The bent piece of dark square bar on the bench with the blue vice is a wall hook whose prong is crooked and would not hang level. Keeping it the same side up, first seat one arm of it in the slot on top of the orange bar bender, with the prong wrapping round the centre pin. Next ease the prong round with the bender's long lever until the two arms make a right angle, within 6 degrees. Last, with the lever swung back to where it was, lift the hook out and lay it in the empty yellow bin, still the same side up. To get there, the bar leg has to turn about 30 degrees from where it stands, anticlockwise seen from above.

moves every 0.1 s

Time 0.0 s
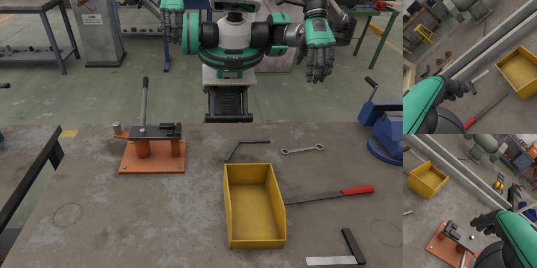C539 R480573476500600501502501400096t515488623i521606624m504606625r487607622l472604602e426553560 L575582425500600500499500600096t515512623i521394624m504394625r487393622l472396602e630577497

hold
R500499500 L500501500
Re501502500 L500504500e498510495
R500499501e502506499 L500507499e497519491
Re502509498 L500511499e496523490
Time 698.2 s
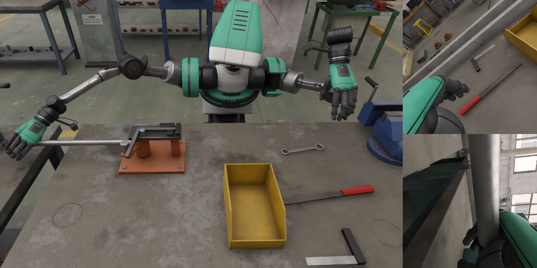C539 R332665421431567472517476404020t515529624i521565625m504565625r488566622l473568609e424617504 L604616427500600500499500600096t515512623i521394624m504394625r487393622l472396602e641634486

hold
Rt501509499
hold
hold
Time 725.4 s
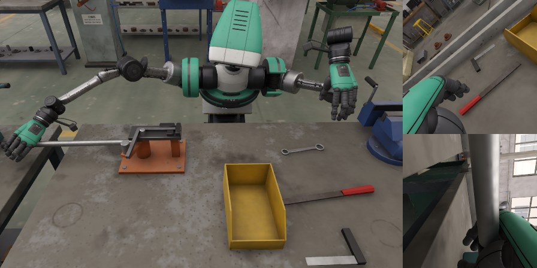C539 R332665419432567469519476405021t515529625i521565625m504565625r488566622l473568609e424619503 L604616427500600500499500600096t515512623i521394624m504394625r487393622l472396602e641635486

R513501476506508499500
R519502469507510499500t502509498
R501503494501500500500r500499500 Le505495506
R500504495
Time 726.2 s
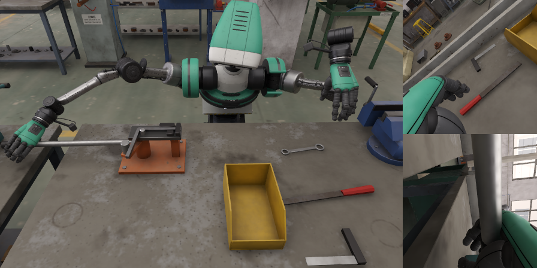C539 R332666419434567467522475406018t515532624i521565625m504565625r488565622l473568609e423620504 L604616426500600500499500600096t515512623i521394624m504394625r487393622l472396602e643633487

R503500493t502504500 Le497504496
R503500492t502503500 L500502496
hold
hold
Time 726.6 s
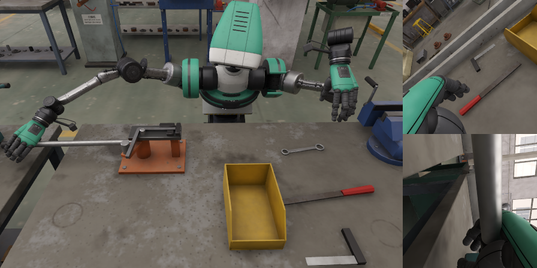C539 R332666419433567468521476405019t516531624i521565625m504565625r488565622l473568609e423620504 L604616426500600500499500600096t515512623i521394624m504394625r487393622l472396602e642634486

R504500491t501503499
hold
Rt501502500
Rt500502500
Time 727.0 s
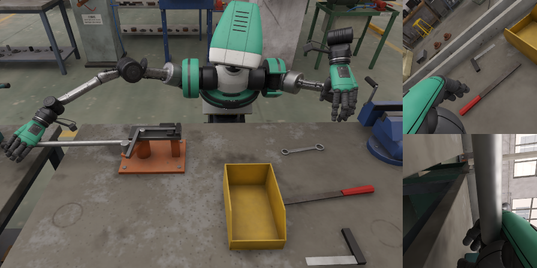C539 R332666419433567468521476405020t516530624i521565625m504565625r488565622l473568609e423620504 L604616426500600500499500600096t515512623i521394624m504394625r487393622l472396602e642634486

hold
hold
hold
hold
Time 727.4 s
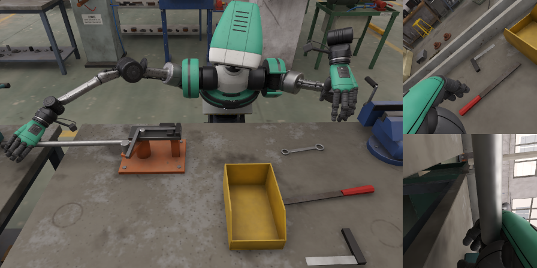C539 R332666419433567468521476405021t515529624i521565625m504565625r488565622l473568609e423620504 L604616426500600500499500600096t515512623i521394624m504394625r487393622l472396602e642634486

R504501491
hold
hold
hold
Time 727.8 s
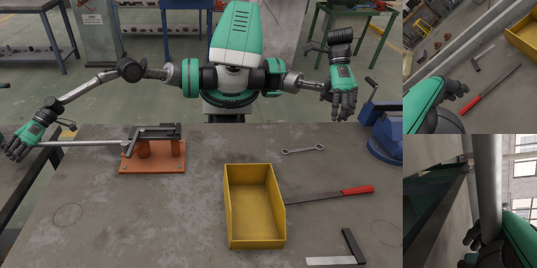C539 R332666419433567468521476405021t515528624i521565625m504565625r488565622l473568609e423620503 L604616426500600500499500600096t515512623i521394624m504394625r487393622l472396602e642634486

L500502497
hold
hold
R504501491502503501500
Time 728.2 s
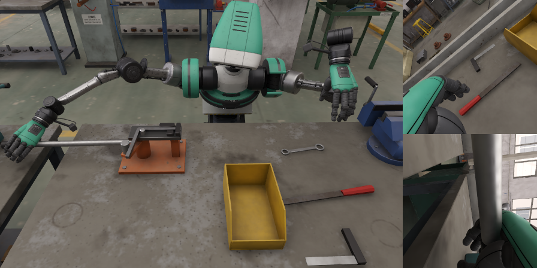C539 R332666419434568468521476405021t515528624i521565625m504565625r488565622l473568609e423620503 L604616426500600500499500600096t515512623i521394624m504394625r487393622l472396602e642634486

hold
hold
R504500490
hold
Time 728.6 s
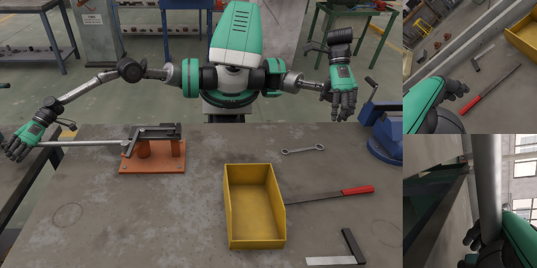C539 R332666419434568468521476405022t515528624i521565625m504565625r488565622l473568609e423620503 L604616426500600500499500600096t515512623i521394624m504394625r487393622l472396602e642634486

hold
hold
R504501490t501505499
hold
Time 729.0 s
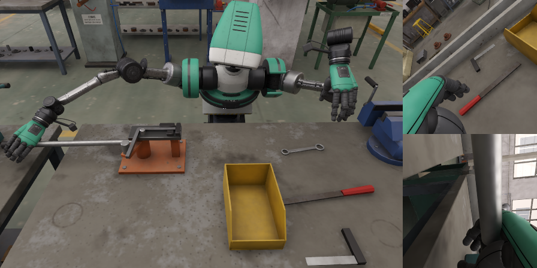C539 R332666418434567467521475405022t515528624i521565625m504565625r488565622l473568609e423620503 L604616426500600500499500600096t515512623i521394624m504394625r487393622l472396602e642634486

hold
R504501490
Rt502505500
hold
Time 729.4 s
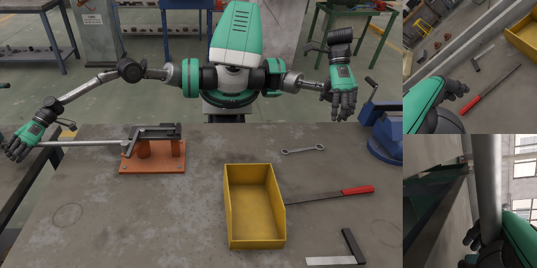C539 R332666418434568467521475405021t515529624i521565625m504565625r488565622l473568609e423620503 L604616426500600500499500600096t515512623i521394624m504394625r487393622l472396602e642634486

hold
hold
hold
Rt502506500
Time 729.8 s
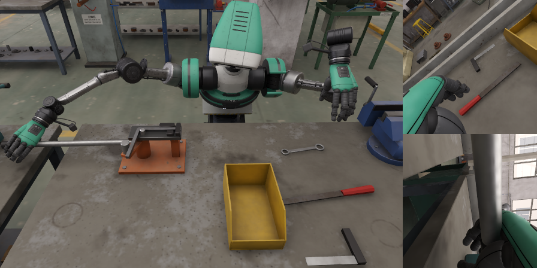C539 R332666418434568467521475405022t515528624i521565625m504565625r488565622l473568609e423620503 L604616426500600500499500600096t515512623i521394624m504394625r487393622l472396602e642634486

R505501489
R505501489502503501500
hold
Rt502507499 L501502496
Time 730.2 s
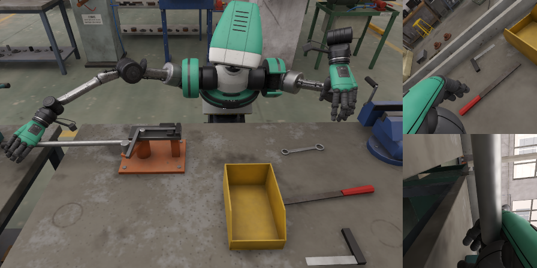C539 R332666418434568467522475406022t515528625i521565625m504565625r488565622l473568609e423621503 L604616426500600500499500600096t515512623i521394624m504394625r487393622l472396602e642634486

R505501489503504502500
hold
R505500488
hold
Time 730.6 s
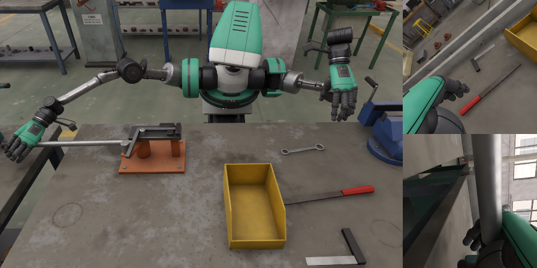C539 R332666418434568467522476406021t515529625i521565625m504565625r488565622l473568609e423621503 L604616426500600500499500600096t515512623i521394624m504394625r487393622l472396602e642634486

R505501488t502506499
hold
hold
hold
